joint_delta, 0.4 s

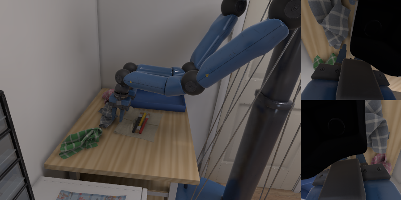R joints -9 21 76 -2 -90 -72, 587 -142 51, 13 -2 -99, 98 -16 13, 29. L joints -25 35 54 -2 -81 -74, 609 -26 52, 13 -2 -99, -98 16 -13, 28. Torso joints 780. Base. Camera 480 828 583, -3 -90 -44, -100 0 6

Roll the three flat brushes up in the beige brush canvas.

R499499505498498500500 L499497507499498500500 B500500500
